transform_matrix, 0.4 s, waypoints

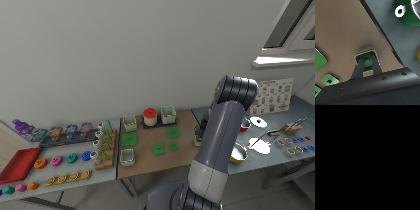R 407 -233 47, 0 0 -100, -34 -94 0, 25. Base. Camera 24 139 769, 73 -12 -67, -16 -99 0
matrix: 0.942 -0.337 0.000 0.407 -0.337 -0.942 0.001 -0.233 0.000 -0.001 -1.000 0.047; gripper: 0.025
base: 0.000 0.000 0.000

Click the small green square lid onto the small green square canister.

matrix: 0.941 -0.337 0.001 0.408 -0.337 -0.941 0.001 -0.232 0.000 -0.001 -1.000 0.071
